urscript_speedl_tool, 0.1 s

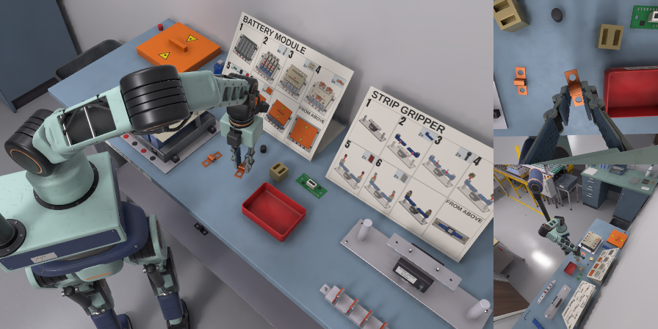R -16 975 740, 1 100 -1, 88 -1 -47, 21. Base. Camera 1914, 0 80 60, 100 0 0

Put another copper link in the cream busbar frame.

speedl(in_tool([-0.001, 0.000, -0.005, 0.00, 0.00, 0.00]), a=5)
rq_move(231)
set_base([0.000, 0.000, 0.00])
